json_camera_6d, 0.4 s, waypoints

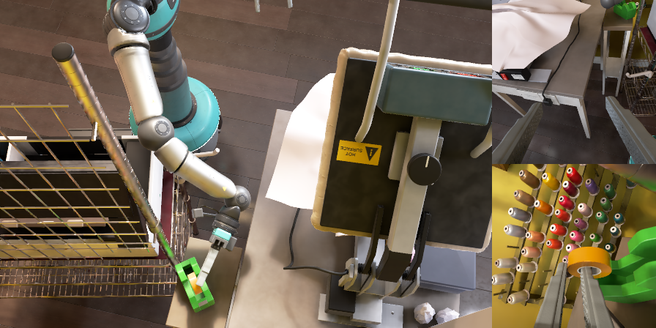R -115 296 1333, -41 90 -17, -15 11 98, 17. L 78 -449 1493, 14 96 25, -99 14 3, 80. Camera 2228, 1 -39 -92
{"right": {"position": [-0.115, 0.296, 1.333], "rotation": [-0.900, -0.426, -0.088, -0.150, 0.114, 0.982], "gripper": 0.017}, "left": {"position": [0.078, -0.449, 1.493], "rotation": [0.004, 0.247, -0.969, -0.990, 0.136, 0.030], "gripper": 0.080}}

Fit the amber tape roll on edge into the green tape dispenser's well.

{"right": {"position": [-0.115, 0.310, 1.363], "rotation": [-0.902, -0.421, -0.099, -0.160, 0.112, 0.981], "gripper": 0.011}, "left": {"position": [0.078, -0.449, 1.494], "rotation": [0.004, 0.247, -0.969, -0.990, 0.136, 0.030], "gripper": 0.080}}
